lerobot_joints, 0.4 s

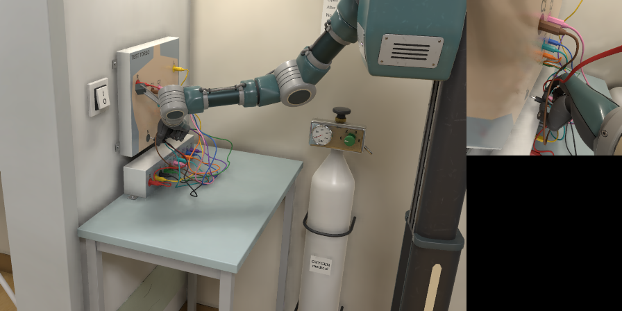R joints 30 26 -35 69 -10 -89 132, 600 -350 127, 39 -15 -91, -22 -97 7, 0, tips 18 35 107, 20 55 109, 7 45 62, -10 43 55, -22 42 51. Torso joints 903. Base. Camera 222 1074 656, 11 -93 -36, -99 -13 4
{"j1.pos": 29.6, "j2.pos": 26.5, "j3.pos": -35.4, "j4.pos": 69.3, "j5.pos": -9.6, "j6.pos": -89.2, "j7.pos": 132.4, "grip.pos": 0, "thumb_x.pos": 17.7, "thumb_y.pos": 34.8, "thumb_z.pos": 106.7, "index_x.pos": 19.7, "index_y.pos": 55.3, "index_z.pos": 108.6, "middle_x.pos": 6.8, "middle_y.pos": 45.2, "middle_z.pos": 62.3, "ring_x.pos": -10.3, "ring_y.pos": 43.2, "ring_z.pos": 55.4, "little_x.pos": -22.1, "little_y.pos": 42.0, "little_z.pos": 50.5, "t1.pos": 903.2, "forward.pos": 0.0, "left.pos": 0.0, "turn_left.pos": 0.0}

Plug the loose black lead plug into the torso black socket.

{"j1.pos": 31.2, "j2.pos": 25.6, "j3.pos": -35.4, "j4.pos": 66.3, "j5.pos": -9.6, "j6.pos": -88.2, "j7.pos": 131.6, "grip.pos": 0, "thumb_x.pos": 18.7, "thumb_y.pos": 43.4, "thumb_z.pos": 102.6, "index_x.pos": 20.6, "index_y.pos": 46.6, "index_z.pos": 103.4, "middle_x.pos": 6.8, "middle_y.pos": 44.8, "middle_z.pos": 62.6, "ring_x.pos": -10.6, "ring_y.pos": 43.5, "ring_z.pos": 55.3, "little_x.pos": -21.6, "little_y.pos": 41.9, "little_z.pos": 50.4, "t1.pos": 903.2, "forward.pos": 0.0, "left.pos": 0.0, "turn_left.pos": 0.0}
